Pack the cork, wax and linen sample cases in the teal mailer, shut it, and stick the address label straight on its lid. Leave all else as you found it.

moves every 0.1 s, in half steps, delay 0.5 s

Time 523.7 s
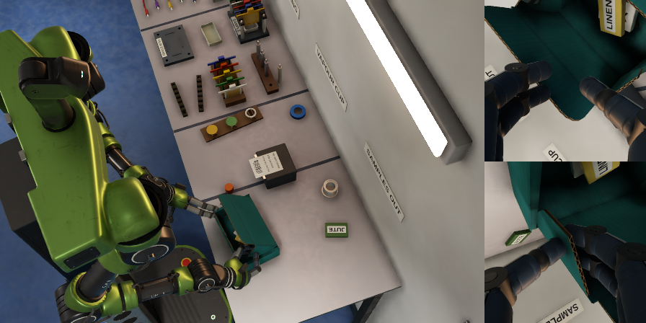C562 R486931399542556571435464567000t500492644i512506646m488510646e377858343 L454907426584553487459576551024t500521645i512481647m488480647e357872487

L546488464444464505500
Rt500508497i500486492m500488495 L538494474456470504500
L529498482467480504500
L515498490480490502500
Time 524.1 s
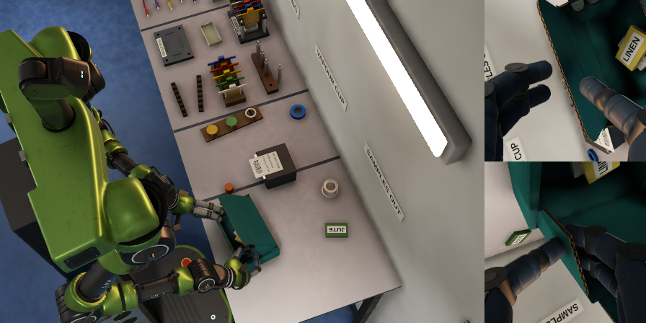C562 R486931399542556571435464567000t500492644i512506646m488510646e377858343 L460900417584553489448585513024t500521645i512481647m488480647e361874479

hold
hold
L500500500
hold
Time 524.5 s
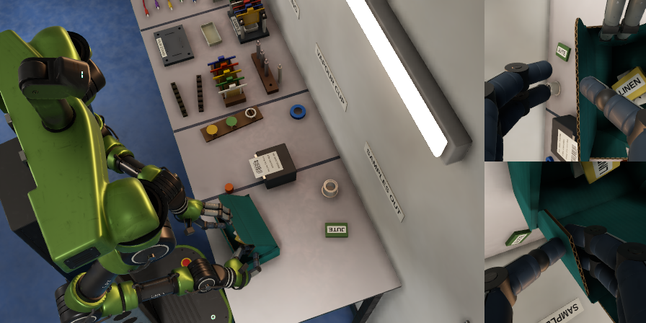C562 R486931399542556571435464567000t500492644i512506646m488510647e377858343 L467899412585552490447582480024t500521645i512481647m488480647e364876475

hold
hold
hold
L502500501
hold
